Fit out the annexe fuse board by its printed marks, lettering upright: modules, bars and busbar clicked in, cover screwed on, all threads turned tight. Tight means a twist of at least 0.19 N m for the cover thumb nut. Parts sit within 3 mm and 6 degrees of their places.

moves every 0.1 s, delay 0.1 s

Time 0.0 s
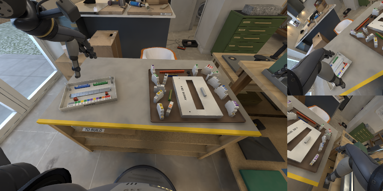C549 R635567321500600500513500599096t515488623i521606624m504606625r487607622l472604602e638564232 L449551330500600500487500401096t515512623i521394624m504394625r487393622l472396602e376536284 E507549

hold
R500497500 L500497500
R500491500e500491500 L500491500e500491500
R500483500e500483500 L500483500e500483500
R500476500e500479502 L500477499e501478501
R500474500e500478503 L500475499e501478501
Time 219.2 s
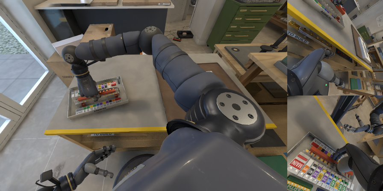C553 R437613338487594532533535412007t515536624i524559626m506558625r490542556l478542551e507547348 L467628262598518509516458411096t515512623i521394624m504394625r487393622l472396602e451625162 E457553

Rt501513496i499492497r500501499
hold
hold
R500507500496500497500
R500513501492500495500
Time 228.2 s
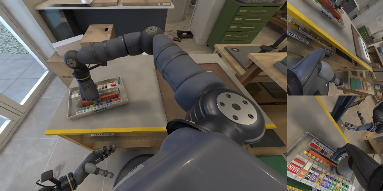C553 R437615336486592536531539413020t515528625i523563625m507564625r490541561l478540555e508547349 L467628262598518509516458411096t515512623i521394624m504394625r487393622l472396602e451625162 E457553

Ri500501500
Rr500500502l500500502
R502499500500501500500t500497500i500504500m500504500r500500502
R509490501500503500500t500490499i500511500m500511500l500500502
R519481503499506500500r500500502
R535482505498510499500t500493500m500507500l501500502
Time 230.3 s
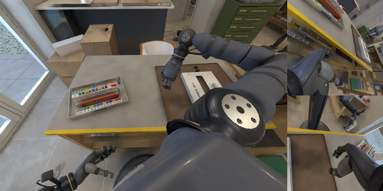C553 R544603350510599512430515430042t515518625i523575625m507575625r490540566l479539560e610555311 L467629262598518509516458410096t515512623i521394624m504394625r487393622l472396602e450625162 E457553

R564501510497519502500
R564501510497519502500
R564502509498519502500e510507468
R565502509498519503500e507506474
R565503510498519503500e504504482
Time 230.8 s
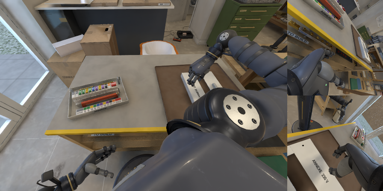C553 R580604354506600503409507459042t515518625i523575625m507575625r490540566l479539560e617559291 L467629262598518509516458411096t515512623i521394624m504394625r487393622l472396602e451625162 E457553

R564504510499519503500e502503490
R558504509499517503500
R551505507499515502500
R540507506500512501500
R528509505500509501500
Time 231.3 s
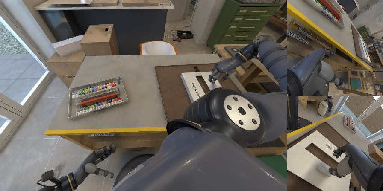C553 R610607358500600500401500489042t515518625i523575625m507575625r490540566l479539560e618560289 L467629262598518509516458411096t515512623i521394624m504394625r487393622l472396602e451625161 E457553

R514507504
hold
hold
hold
hold
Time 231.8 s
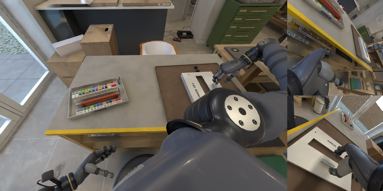C553 R614609358500600500400500493042t515518625i523575625m507575625r490540566l479539560e618560290 L467629262598518509516458411096t515512623i521394624m504394625r487393622l472396602e451625162 E457553

hold
R500510500
R500520500
R500523500
R500522500
R500518500
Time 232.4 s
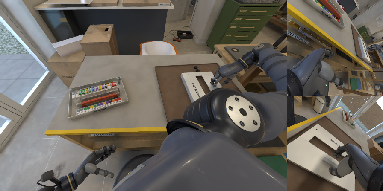C553 R613617358500600500400500493042t515518625i523575625m507575625r490540566l479539560e617563290 L467629262598518509516458411096t515512623i521394624m504394625r487393622l472396602e451625161 E457553

R499512500
R499506500
hold
hold
Rt500505500i500497500m500496500
R500500500t500506500i500496500m500495500
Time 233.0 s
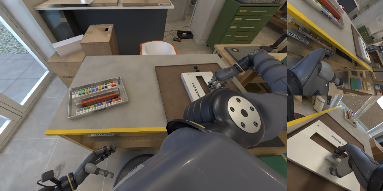C553 R613622359500600500400500493042t515518625i523575625m507575625r490540566l479539560e617564290 L467629262598518509516458411096t515512623i521394624m504394625r487393622l472396602e451625161 E457553

Rt500506500i500496500m500495500
Rt500505500i500496500m500495500
R500500500t500505500i500496500m500495500
Rt500505500i500496500m500495500
Rt500505500i500496500m500495500
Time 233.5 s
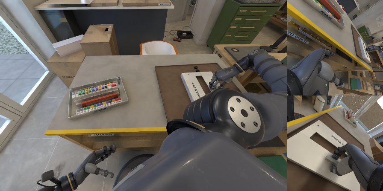C553 R613622359500600500400500493027t515526625i523569625m507567625r490540566l479539560e617564291 L467629262598518509516458411096t515512623i521394624m504394625r487393622l472396602e451625161 E457553

Rt500505499i500496500m500495500
Rt500505499i500496500m500495500
Rt500505500i500496500m500495500
Ri500496500m500498500
Rt500503500i500496500m500501500
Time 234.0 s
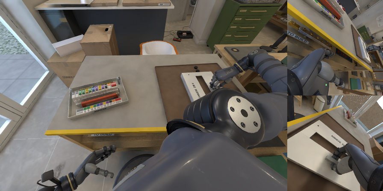C553 R613622359500600500400500493013t515533624i523562625m507560626r490540566l479539560e617564291 L467629262598518509516458411096t515512623i521394624m504394625r487393622l472396602e451625161 E457553

Rt500499500i500495500
Rt500504499i500499500m500497499
Rt501513496i499495498m499492497r500500498l500500498
Rt502521493i498492497m499489496r500500497
Rt503522491i498491496l501500497
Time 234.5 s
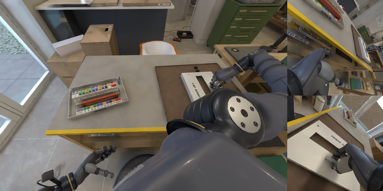C553 R613622359500600500400500493010t515535624i523560625m506559625r490540565l479539559e617564291 L467629262598518509516458411096t515512623i521394624m504394625r487393622l472396602e451625161 E457553

Ri499490497m499490496r500500497
Ri499490496m499489495r500500497l501500498
Rt502521492r500500497l500500498
Rr500500497l500500498
hold
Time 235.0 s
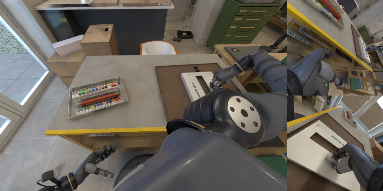C553 R613622359500600500400500493008t515536624i524559625m506559625r491540560l479539555e617564291 L467629262598518509516458411096t515512623i521394624m504394625r487393622l472396602e451625161 E457553

Rr500501497l500501498
hold
hold
Rr499501499l500501498
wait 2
R500491500499500503500r500501499
R499481501499501506500
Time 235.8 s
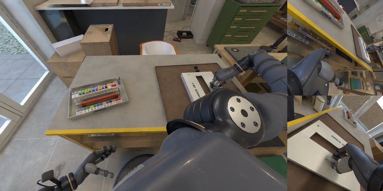C553 R613621358498600499400498493009t515536624i524559625m506559625r490542557l478541551e617564291 L467629262598518509516458411096t515512623i521394624m504394625r487393622l472396602e451625161 E457553

R491473503499502507500
R481470505499504508500
R467476509500506506500
R455485512500509503500
R448490513500510502500
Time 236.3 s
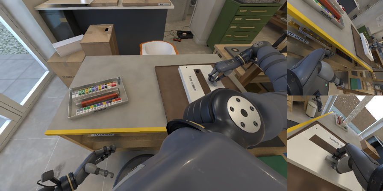C553 R602609362488599499401488500009t514536624i524560625m506560626r490542556l478541551e617563291 L467629262598518509516458411096t515512623i521394624m504394625r487393622l472396602e450625161 E457553

R446491513501511502500
R445491511501511502500
R445491509501511502500
R445491507501511502500t503519493i498489496m500488494r500501500e499504502
R445491506501511502500e499502504
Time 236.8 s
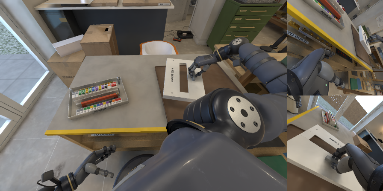C553 R570604369487599502403487522009t514536624i524560625m506560626r490542556l478541551e617564289 L467629262598518509516458411096t515512623i521394624m504394625r487393622l472396602e451625161 E457553

R444491504501512503500
R444492503501512503500
R444491501501512502500
R444491499502511502500
R444491497502511502500
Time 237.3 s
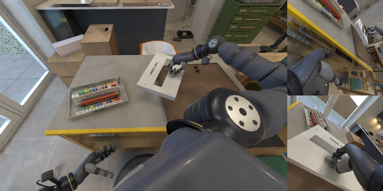C553 R539600370485599506411484542009t515536624i524560625m506560626r490543556l478541551e616559296 L467629262598518509516458411096t515512623i521394624m504394625r487393622l472396602e450625161 E457553

R444491496502512502500e492490525
R444492494502512502500e487493531
R444493492501512502500
R444495489501512502500
R445496487502512502500
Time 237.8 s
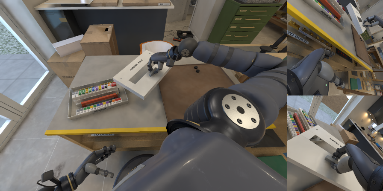C553 R508597367486598511422482560009t515536624i524560625m506560626r490543556l478541551e608553315 L467629262598518509516458411096t515512623i521394624m504394625r487393622l472396602e451625161 E457553

R446497486502512503500
R446497485501512503500
R446497483501512502500
R447497481502512502500
R448497478502512502500e427488541
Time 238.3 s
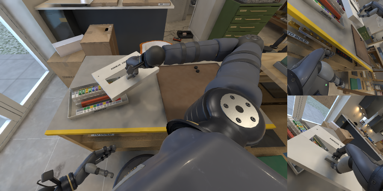C553 R482597359487598515436480574009t515536624i524560625m507560626r490543556l478541551e588549337 L467629262598518509516458411096t515512623i521394624m504394625r487393622l472396602e451625161 E457553

R448497477501512501500
R449497476501512501500
R450500473501511501500
R451501472502511501500e417497507
R454503472502510501500e420499497
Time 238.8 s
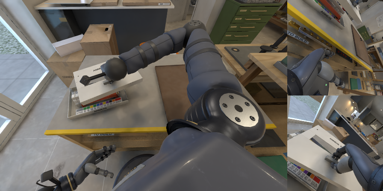C553 R451596345490597520456477587009t515536624i524560625m507560626r490543556l478541551e536544354 L467628262598518509516458411096t515512623i521394624m504394625r487393622l472396602e451625161 E457553

R460507474502509501500e434504493
R468511478501507501500m499487493e448509490
R478514485501504501500e463510490
R488516491501502501500e480511494
R495510496501501501500e489506496
